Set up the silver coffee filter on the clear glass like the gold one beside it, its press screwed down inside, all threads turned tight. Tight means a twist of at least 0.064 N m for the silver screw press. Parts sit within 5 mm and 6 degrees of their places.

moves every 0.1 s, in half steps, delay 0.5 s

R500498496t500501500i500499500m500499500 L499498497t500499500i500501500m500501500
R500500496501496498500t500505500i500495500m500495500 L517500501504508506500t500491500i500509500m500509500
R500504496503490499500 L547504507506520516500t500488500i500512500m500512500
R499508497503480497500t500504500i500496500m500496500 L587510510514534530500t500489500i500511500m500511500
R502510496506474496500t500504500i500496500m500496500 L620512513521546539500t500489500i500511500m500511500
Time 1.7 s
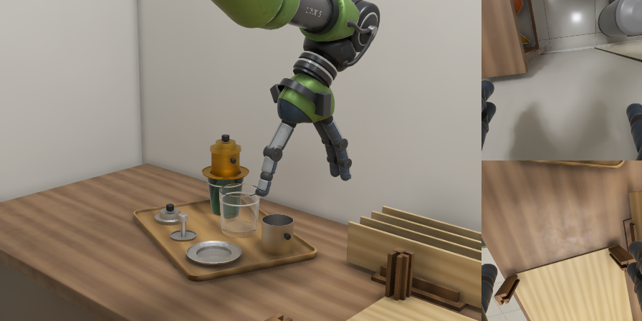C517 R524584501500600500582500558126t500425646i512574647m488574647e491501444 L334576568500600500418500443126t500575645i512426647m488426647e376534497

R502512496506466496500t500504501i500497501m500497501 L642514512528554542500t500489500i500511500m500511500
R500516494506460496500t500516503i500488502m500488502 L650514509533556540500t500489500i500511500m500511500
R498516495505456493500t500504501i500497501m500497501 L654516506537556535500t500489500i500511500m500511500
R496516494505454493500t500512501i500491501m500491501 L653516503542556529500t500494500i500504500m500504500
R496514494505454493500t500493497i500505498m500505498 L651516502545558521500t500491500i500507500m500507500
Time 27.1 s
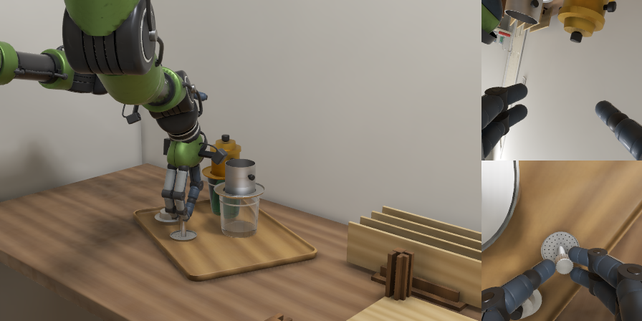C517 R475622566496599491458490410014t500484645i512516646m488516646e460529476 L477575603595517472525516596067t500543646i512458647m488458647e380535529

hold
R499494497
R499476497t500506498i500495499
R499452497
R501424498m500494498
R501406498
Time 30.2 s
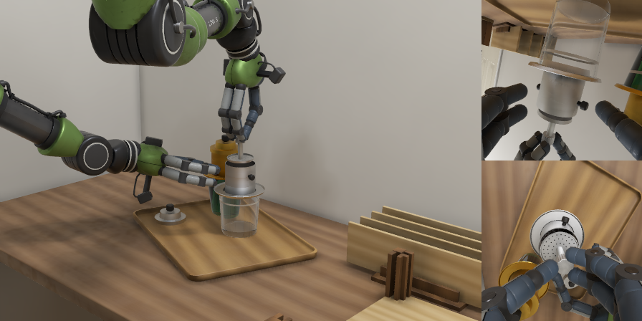C517 R501585572494599491444490417007t500488644i512512646m488513646e468527480 L487605572598519495502515599067t500543646i512458647m488458647e379536517

R499534497 L538506498
R499534497 L538504498
R499530497 L534504497
R499526497 L532504496
R499520497 L523502497
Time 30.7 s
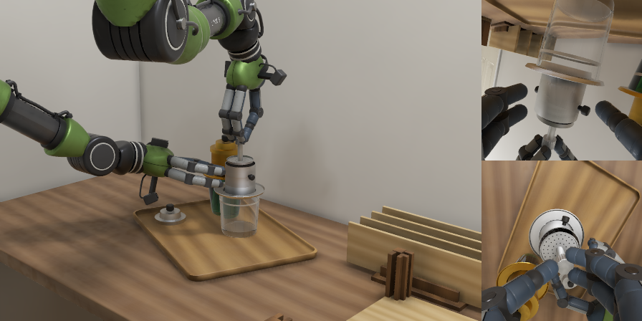C517 R501587572492599489445487418007t500488644i512512646m488513646e469526481 L490606572598519496502515599067t500543646i512458647m488458647e381536519

R499516497
hold
R498504499
hold
hold
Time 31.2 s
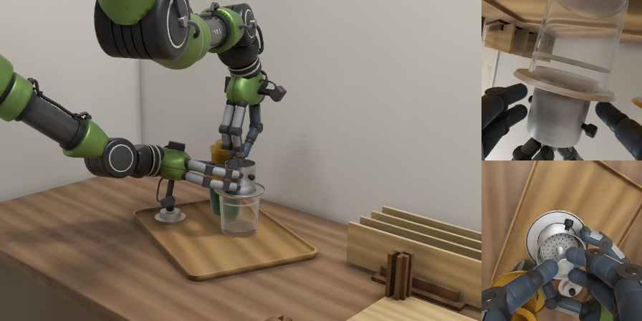C517 R501594572492599488445486418007t500488644i512512646m488513646e469525483 L498607572598519496502515599067t500543646i512458647m488458647e390534523

hold
R499500497500502500500 Lt500494500i500506500m500506500
R499500497500508500500t500508497i500493498m500491497 Lt500488500i500512500m500512500
R500500496500526500500 Lt500488500i500512500m500512500
R502500496500550500500 Lt500488500i500512500m500499500
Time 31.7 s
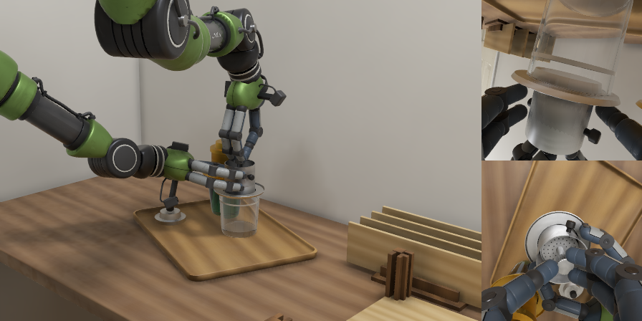C517 R501596573492599489445486418007t500488644i512512646m488513646e469525483 L499607572598519496502515599067t500543646i512458647m488458647e391534524

R502500494500586500500t500509496m500491496 L500500500t500497499i500501499m500503499
R500500494500616500500 Lt500493498i500504499m500507499
R500500494500636500500 Lt500489497i500509498m500512498
R500500494500644500500 L499500497t500488497i500511498m500513498
R500500494498646499500
R499500493498646499500
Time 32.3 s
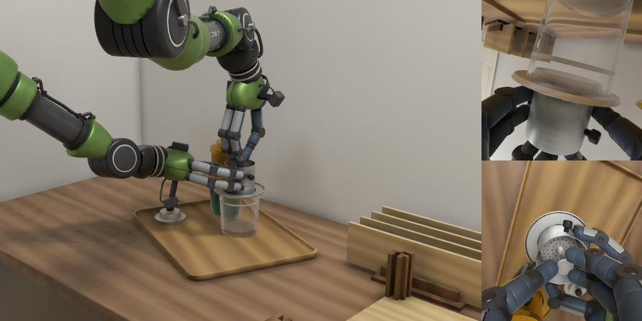C517 R501596572491599490434486426007t500488644i512512646m488513646e469525483 L499607572598519496502515599054t500535646i512466647m488463647e391534524

R499500493498644499500
R496500494498644499500
R495500496497644501500
R495500496497646501500
R495500496499646502500
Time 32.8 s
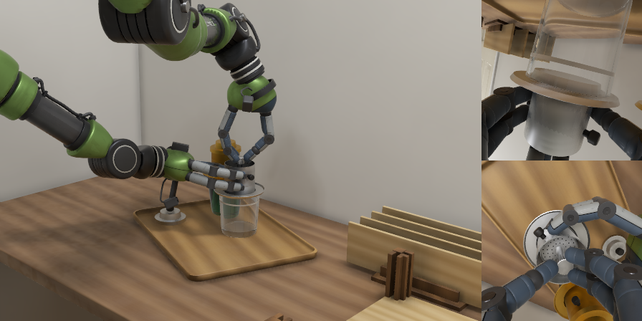C517 R502596571485599503402485512007t500488644i512512646m488513646e469521491 L499607572598519496502515599053t500534645i512466647m488463647e392533524

R494500498499646502500
R494500498499646502500
R496498500499646502500
R496500500501646503500
R497500503501646503500
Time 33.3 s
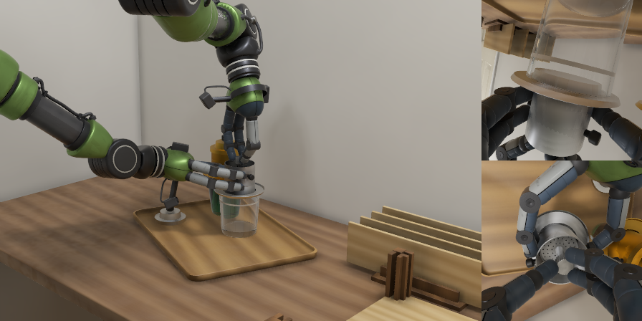C517 R501596571495599514465486593007t500488644i512512646m488512646e473512501 L499607572598519496502515599053t500535645i512467647m488464647e392533524

R497500503503646503500
R498500504503646503500
R500500504504646502500
R501500503504646502500
R501500503504646502500
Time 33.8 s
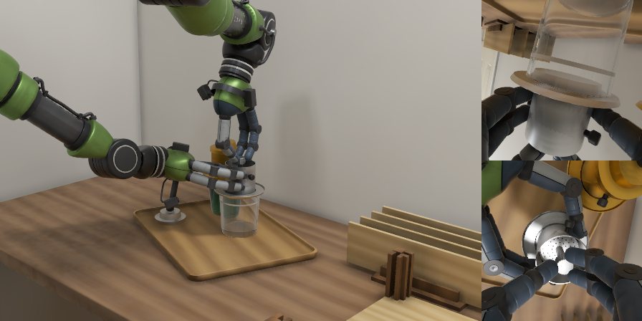C517 R500596571511599510566485574007t500488644i512512646m488512646e478510501 L499607572598519496502515599053t500535645i512467647m488463647e392533524

R503500503504646502500
R503500503502646501500
R504500502503644499500 L497500501
R504500502503630499500
R504500502504610500500
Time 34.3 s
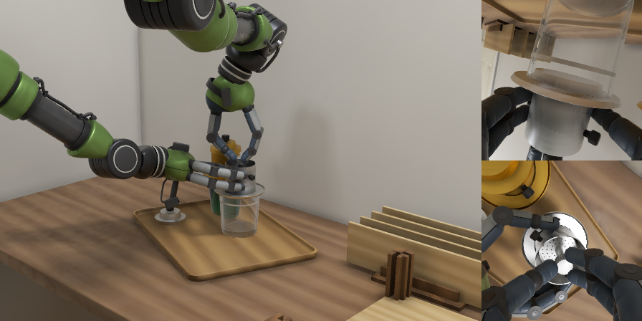C517 R500596572514599496596485475007t500488644i512511646m488512646e477518492 L499607572598519495502515599053t500535645i512466647m488463647e392533524

R504498502504572500500
hold
hold
hold
hold
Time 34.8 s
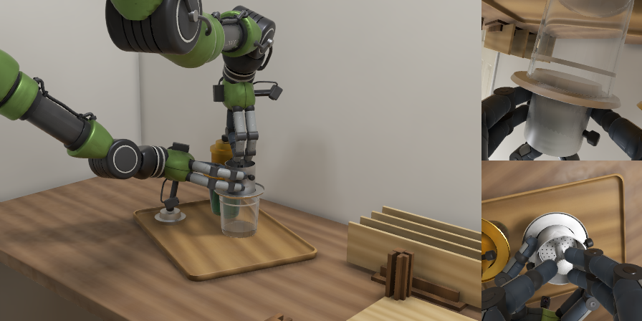C517 R501596572503599485524485404007t500488644i512511646m488512645e472524484 L499607572598519495502515599053t500534645i512466647m488463647e392533524

R498496499503486497500t500507498i500496498m500494498
R496492498507468499500t500502499i500499499m500498499
R496490498507432499500t500499500i500501500m500501500
R494490498504398502500t500498500i500502500m500502500
R494492498500374500500t500498500i500503500m500503500
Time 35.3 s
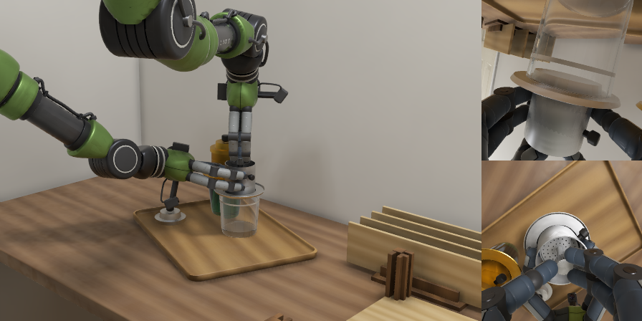C517 R501596572498599486493486401007t500488644i512511646m488512646e471525482 L499607572598519495502515599053t500534645i512466647m488463647e392533524

R494496498500366500500
R497498497499364502500
R497498497499364502500i500502500m500501500
R498498495499364502500t500498500i500503500m500502500
R498498495499364502500t500498501m500502501
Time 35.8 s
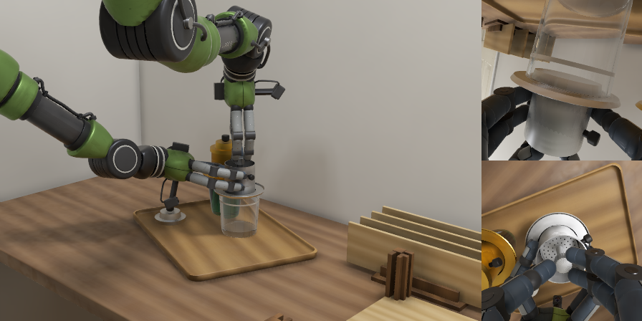C517 R500595572504599489527489404010t500486644i512513646m488513646e472525482 L499607572598519496502515599053t500534645i512466647m488463647e392533524

R498498495499364502500t500498501m500502501
R499496493497364501500t500498501
R499496493497364501500
R500496494497364501500
R502498494498364499500
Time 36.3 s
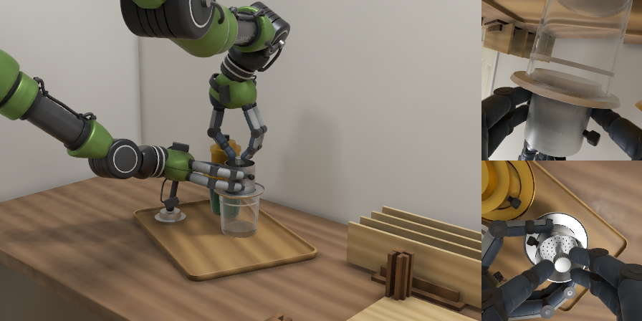C517 R500595572512599497595488472015t500484645i512516646m488516646e477519491 L499607572598519496502515599053t500534645i512466647m488463647e392533524

R502498494498364499500
R502498496498364499500
R503496497498364499500
R503498497498364499500
R503498497498364499500
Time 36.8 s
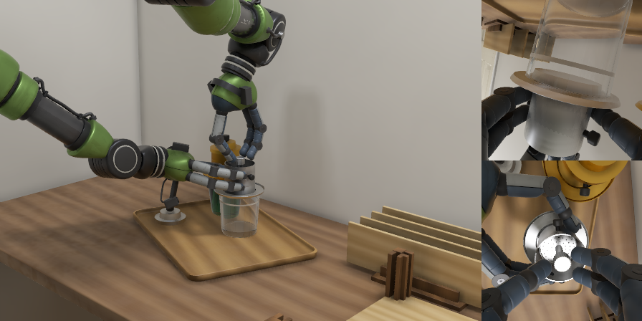C517 R500595571508599508573489567019t500481646i512518646m488517647e479509502 L499607572598519496502515599053t500534645i512466647m488463647e392533524

R503498499499362497500
R502498501501362498500
R502498501501364498500
R501498503501364498500
R499498502501364498500
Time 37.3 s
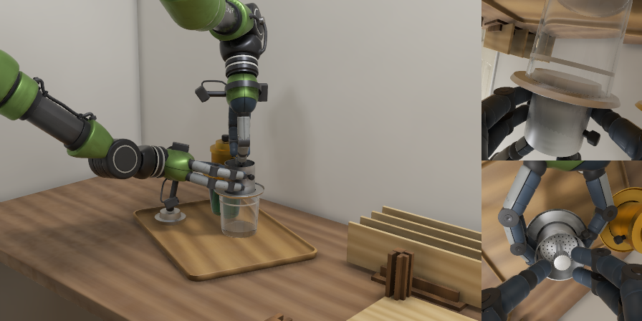C517 R501595571498599511480489597019t500481646i512518646m488518647e475508504 L499607572598519496502515599053t500534645i512466647m488463647e392533524

R499500502501364498500
R499500502500364500500
R499500502501366498500
R498500504503376499500
R497502501503394499500
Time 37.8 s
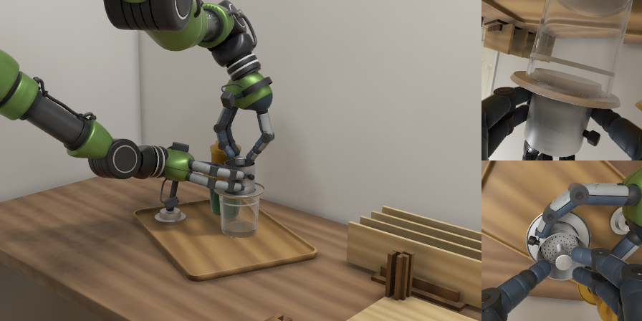C517 R502595572490599503406489533019t500481646i512518646m488518647e469518494 L499607572598519496502515599053t500534645i512466647m488463647e392533524

R499500502502430501500
R500500500
hold
hold
hold
